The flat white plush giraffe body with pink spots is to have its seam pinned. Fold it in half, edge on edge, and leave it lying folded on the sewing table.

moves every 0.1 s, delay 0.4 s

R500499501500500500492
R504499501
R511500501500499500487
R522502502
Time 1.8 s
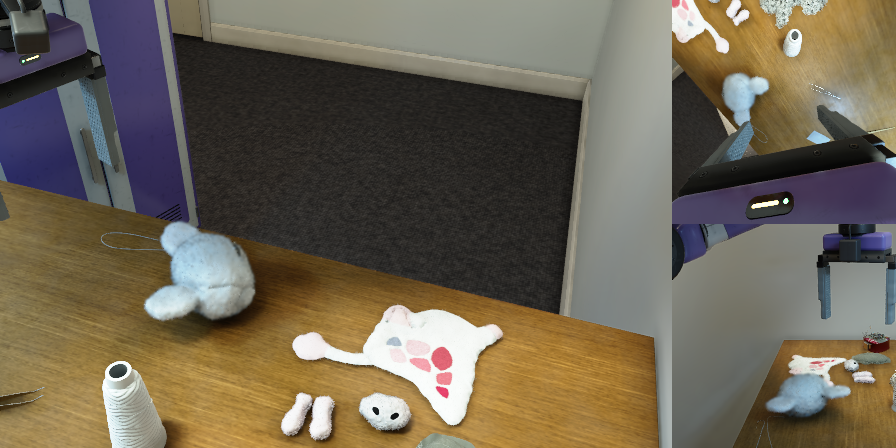C538 R434593382500600500436500423110e518535394

R532504503500499500492
R541505504500498500500
R549507504500497500491
R553508504500497500500
R553509504500498499492
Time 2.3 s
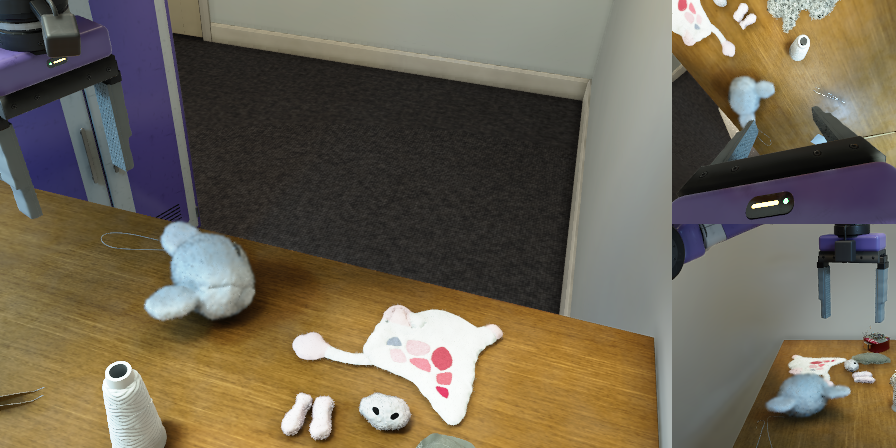C538 R443594383500600501437500422085e526538399

R552510504500498499500
R552511504500497499492e534513542
R552512504500497499500e531501547
R552514504500498500491e527498549
R551515504500498500500e523506546
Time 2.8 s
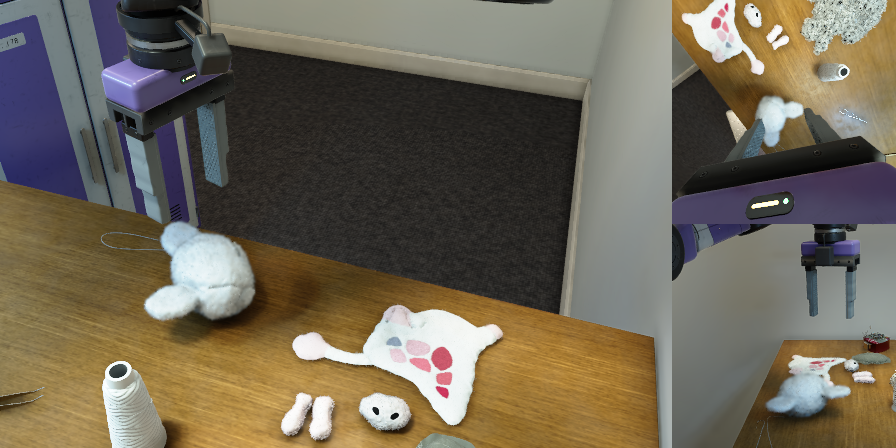C538 R471599385500600500441500419068e548546419

R550517504500497499492e519513542
R549520504500497499500e515516539
R548521503500497499492
R547524503500497499500
R545528503500498499495
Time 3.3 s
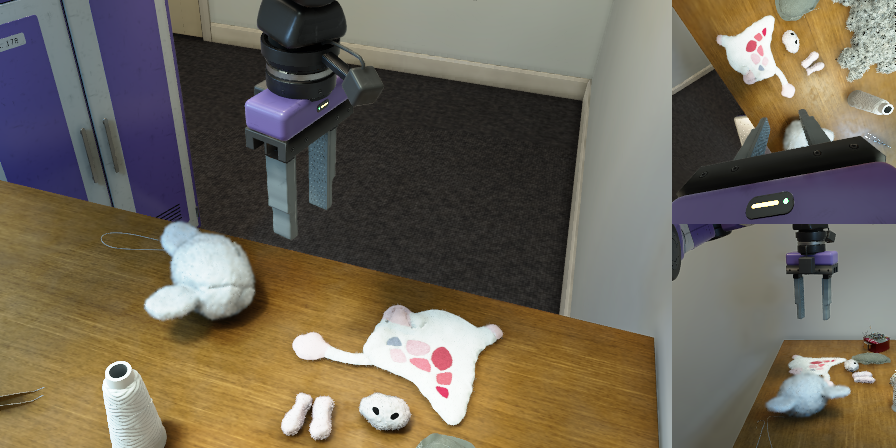C538 R500608387499600500445500417043e562550444

R542532503499498500500
R538535503499497500500
R531534503500497499500e501518518
R521530502e500513511
R513522501500499499500
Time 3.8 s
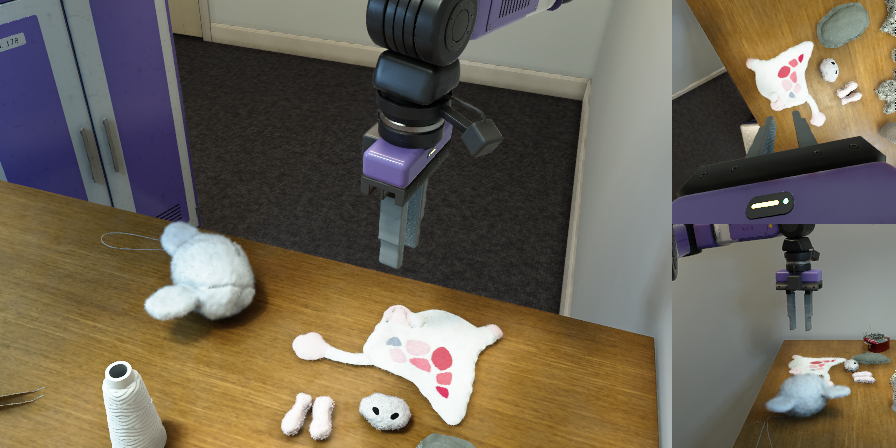C538 R525623389499600500449500414030e567562463

R507514500
R503507500
hold
hold
hold
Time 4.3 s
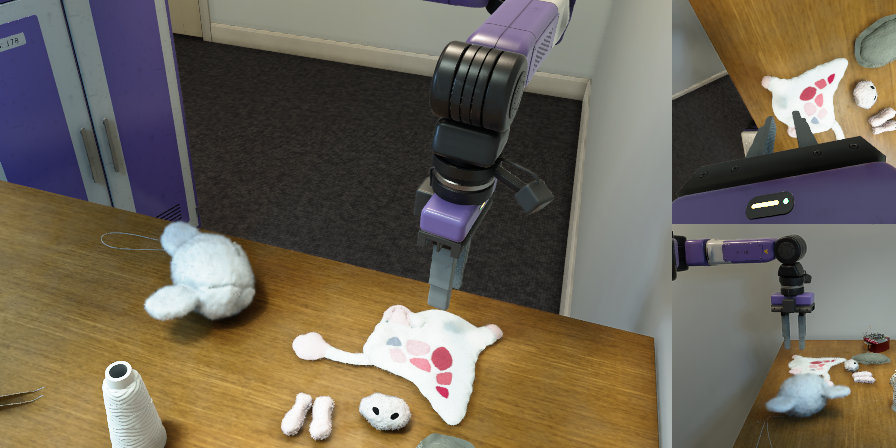C538 R537638390500600500452500412030e567570469

hold
hold
R499497500
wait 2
R499499500
R499500500
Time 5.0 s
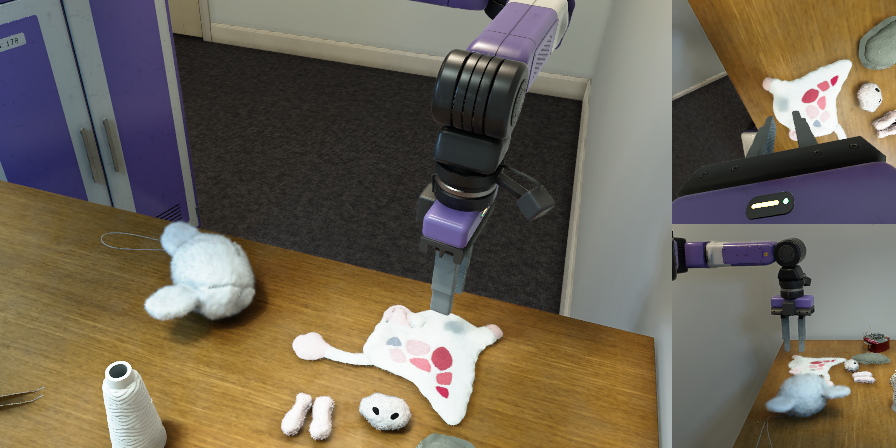C538 R537639390500600500452500412030e567570469

R500503500
R501504500
R501504500
R500504500
R500505500
R500505501
R500504501
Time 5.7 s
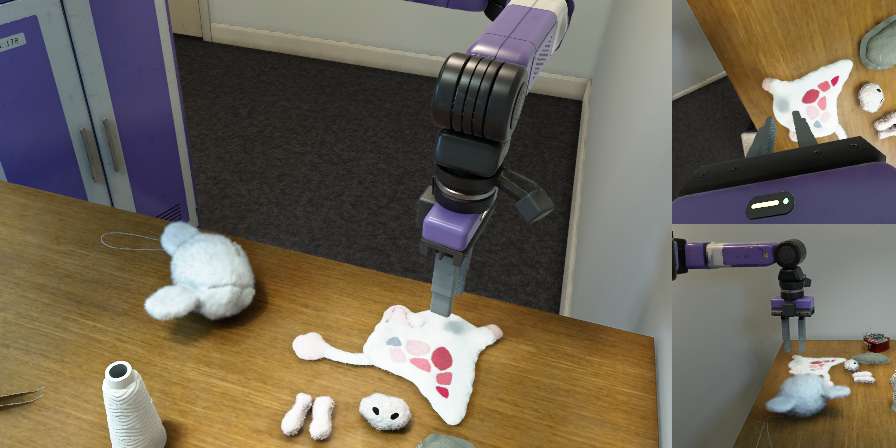C538 R537640390500600500452500412030e567571469

R500504500
R500504500
R499504500
R499504500
R499505500
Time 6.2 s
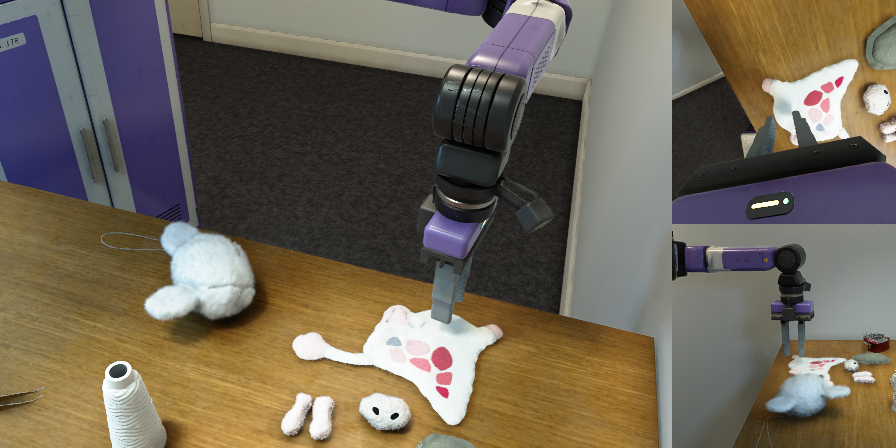C538 R537643390500600500452500412030e567573470

R500505500
R500505500
R499504500
R499504500
R499504500
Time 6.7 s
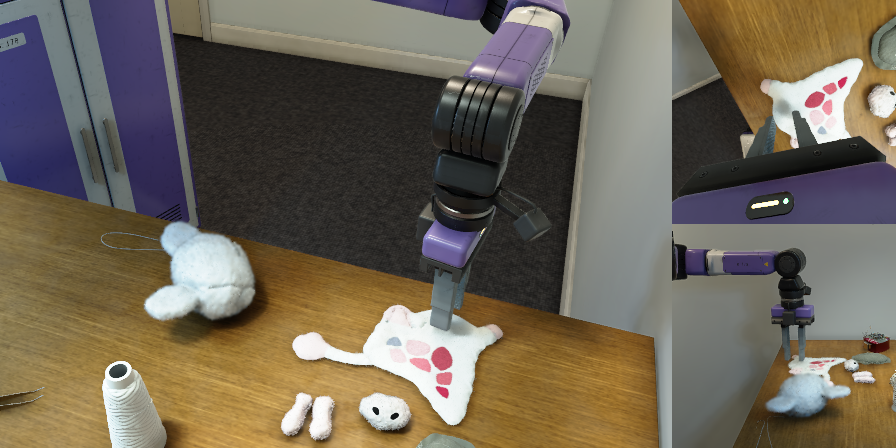C538 R537646390500600500452500412030e566575470

R500504500
R499499500
hold
hold
R500499500
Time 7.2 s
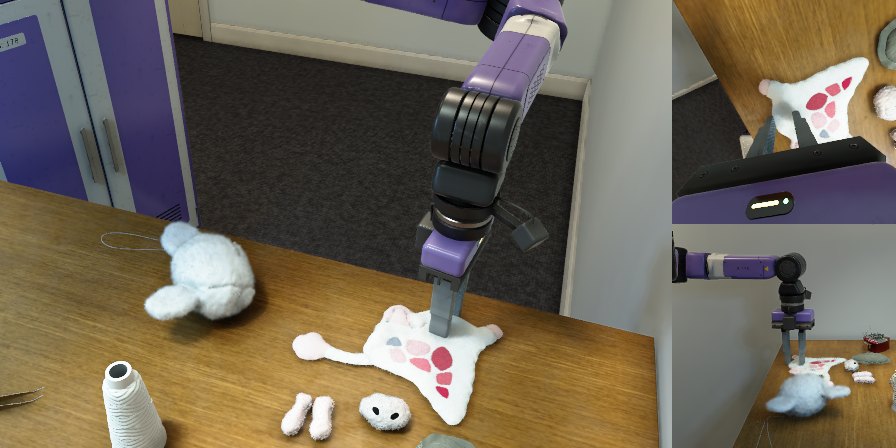C538 R537649390500600500452500412030e566577470

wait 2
R500501500500500500497
hold
R499501501500500500497
hold
R500501501500500499497
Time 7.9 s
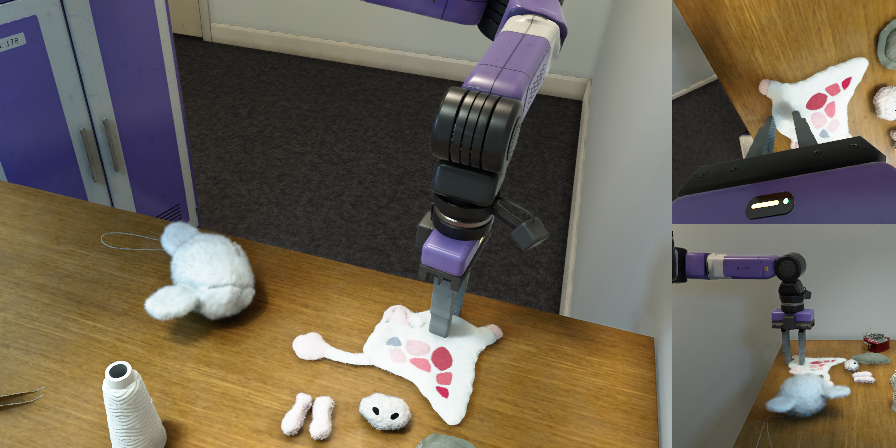C538 R537649390500600500452500412030e566577470

hold
R500501500501500500497
hold
R500501501500500500497
hold
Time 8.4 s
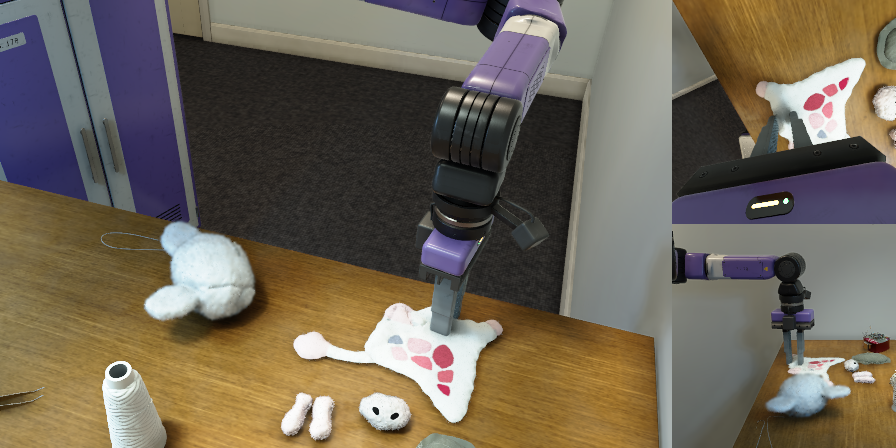C538 R537649390500600499452499412022e566577470

R499501501501500499497
hold
R500501500500500500497
hold
R500501501501500500497
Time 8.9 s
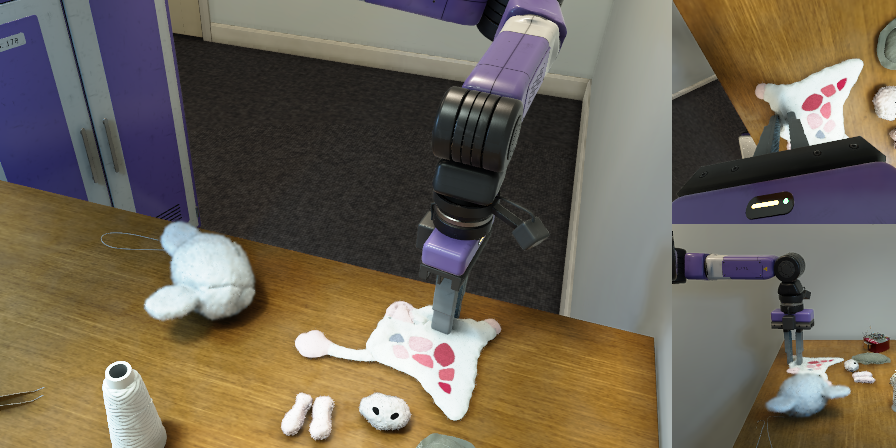C538 R537649390500600499452499412014e566577470

hold
R499501500500500500497
hold
R499496500501500499500
R498490499502500498500
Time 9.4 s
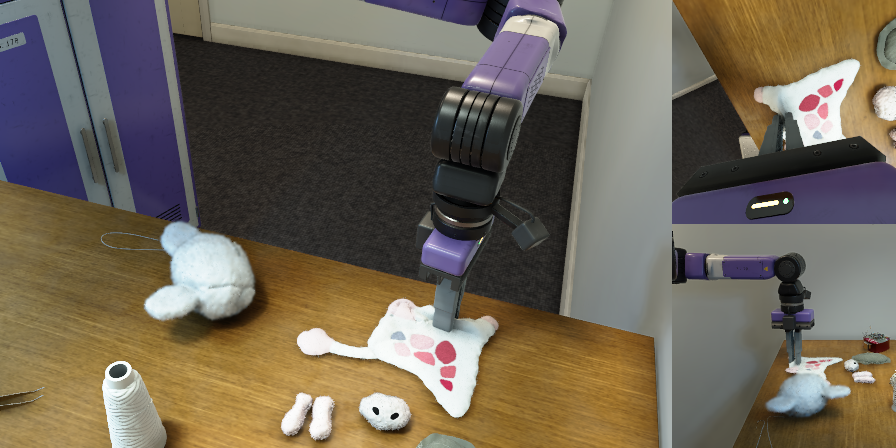C538 R537649390500600500452500412008e566577470

R497482496504500498500
R495476492506500497507
R492476487508500495500
R490481483509500495500e493479454
R489488481510500495500e489481451
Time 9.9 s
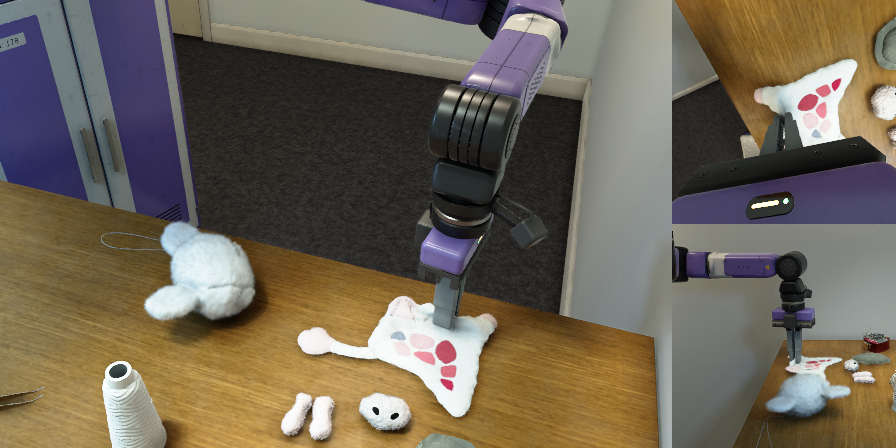C538 R537646389501600502452502412006e566574467

R488494481510500494500e485482450
R488501481510500494500e482482451
R489506481509500494500e480489455
R490510483508500495500e481498463
R492513487507500496500e481498467
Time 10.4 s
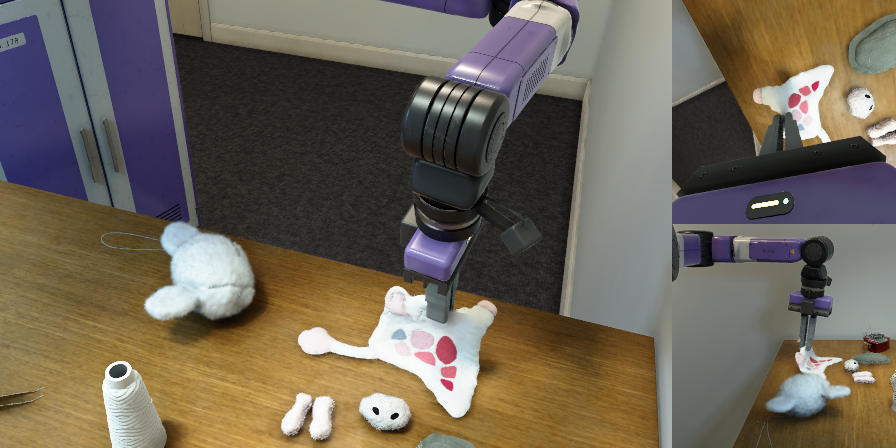C538 R532637381509598518453520414006e562564442

R495514491505500497500e486496475
R496510494503500498510e489496483
R497505497502500499509
R498499497500500499510
R498493497499500500500
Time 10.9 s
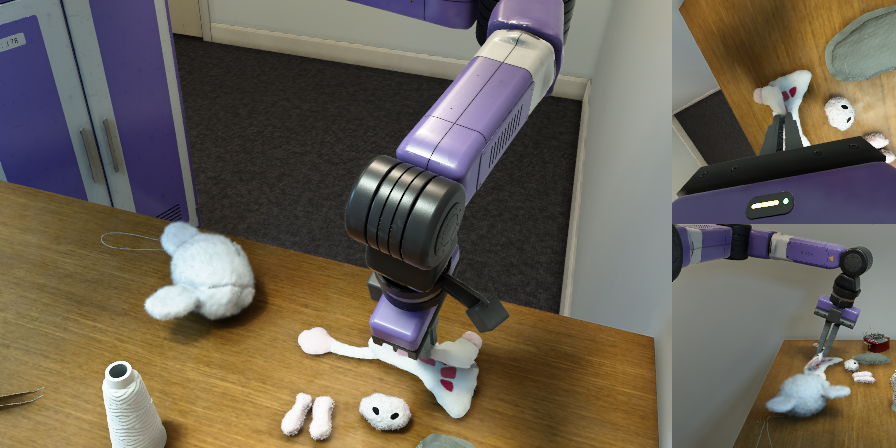C538 R528642372518592534456538419006e552560422

R498489497497500502500
R498485498494500504500
R499483500491500505500
R502485505489500506500
R504489508489500506500
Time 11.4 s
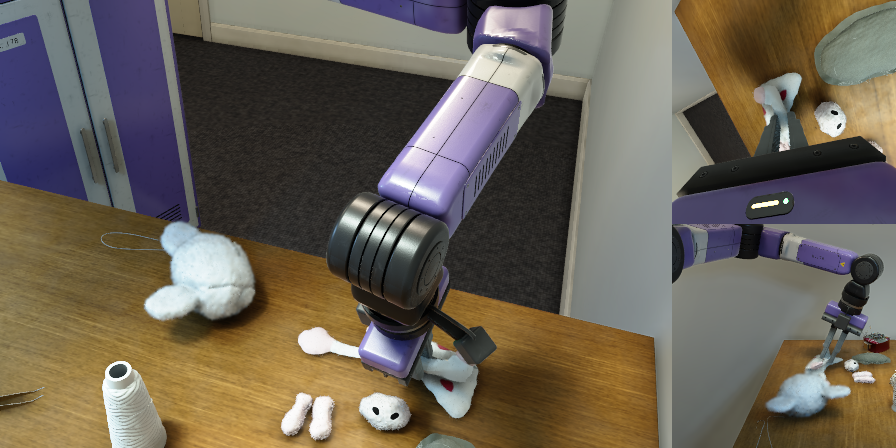C538 R526643369519592535456540420018e551559420

R503493506
R501497502498500501500
hold
R500499500
hold
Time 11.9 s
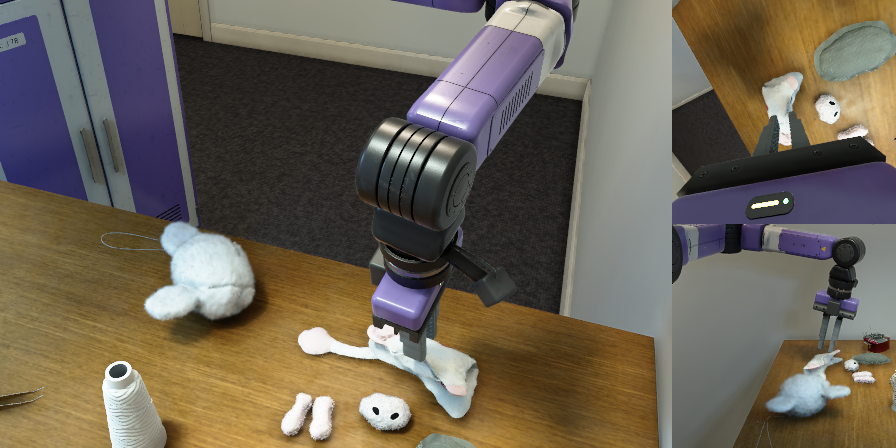C538 R527636371510598519453521414018e558556434

hold
R500500501
hold
hold
hold
R501502504495500503482
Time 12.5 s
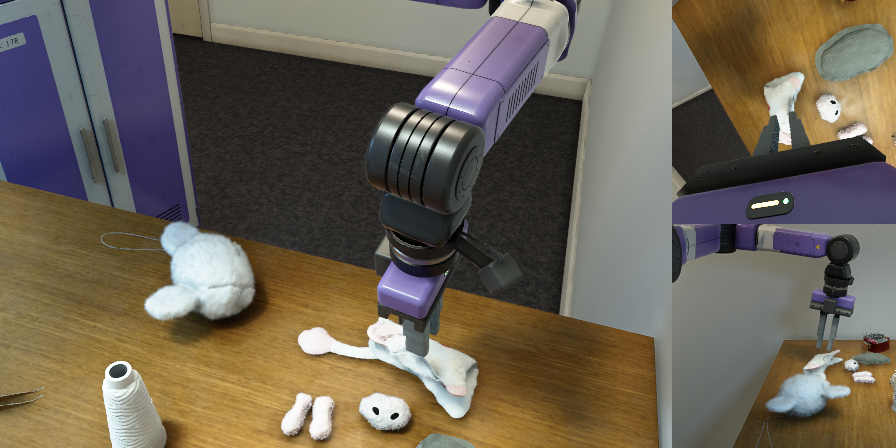C538 R527636371510598518453521414018e559557434

R503506507491500505500e514506531
R504511507490500506500e513509533
R502515505490500506500
R501517504493500504500
R500515502496500502500
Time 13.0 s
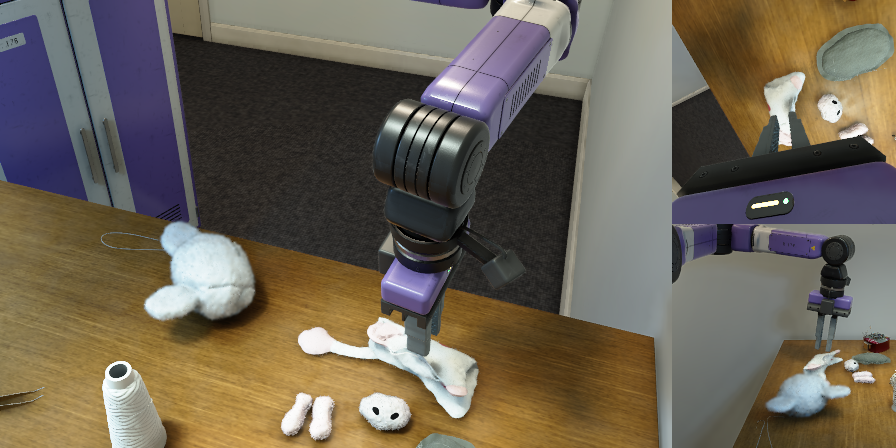C538 R528638373506599511452513413000e562558441

R499513500498500501500
R499508499499500500515
R498503497
R496501494500500500529
R496500493
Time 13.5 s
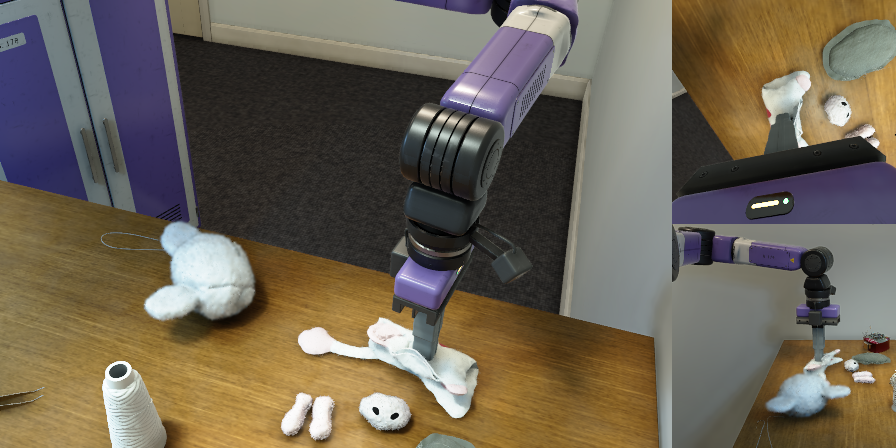C538 R529647374500600500452500412000e565566451

R496500494
hold
hold
hold
R499493500
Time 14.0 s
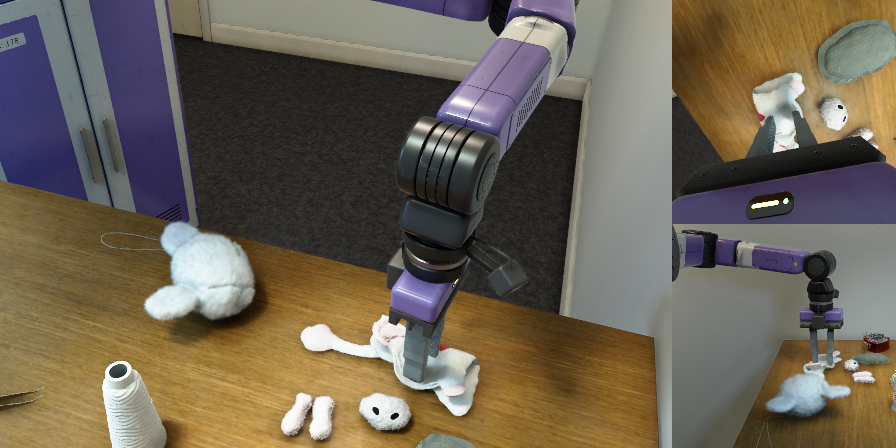C538 R528648372500600500452500412031e564567448

R499485500500500500520
R499474500e501482500
R500463500500500500540
R501458501500500500531
R501458503500500500540
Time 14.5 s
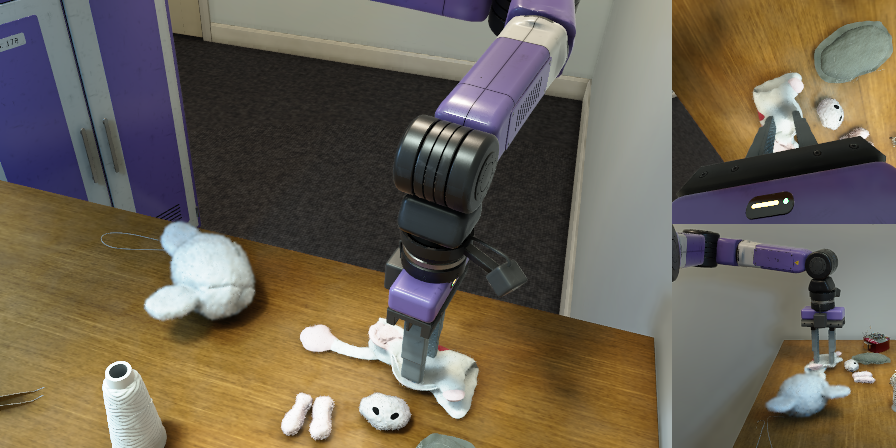C538 R527645371500600500452500412030e564565447

R501466503
R500476502e500484503
R500488501
R499496501
hold
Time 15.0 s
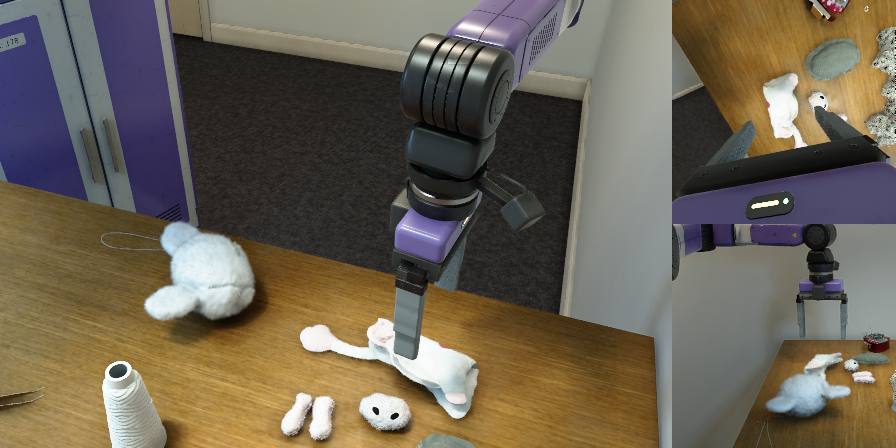C538 R528625372500600500452500412110e564554449

hold
hold
hold
hold
hold
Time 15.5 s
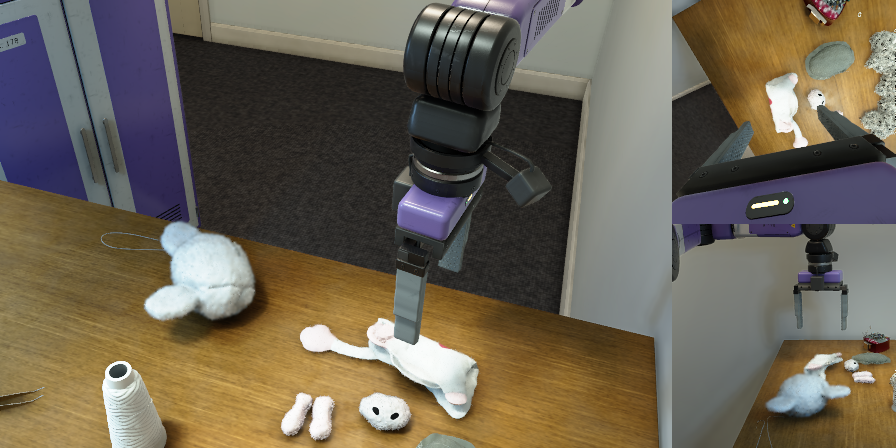C538 R528622372500600500452500412110e564551450

hold
hold
hold
hold
hold
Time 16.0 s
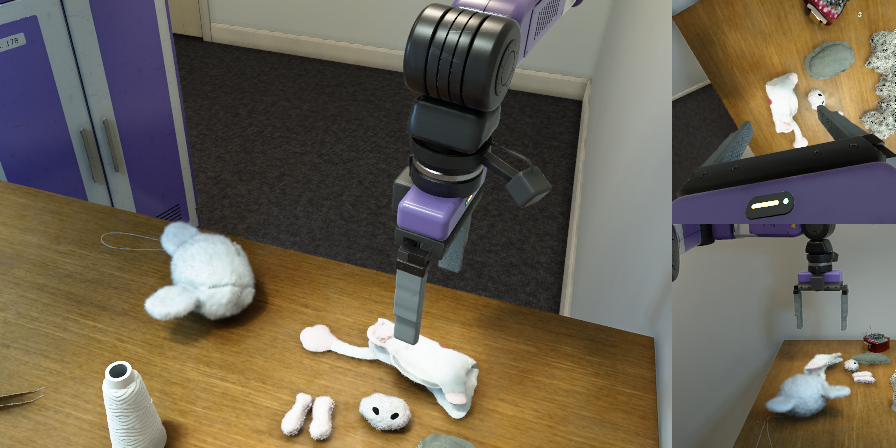C538 R528622372500600500452500412110e564551449

done
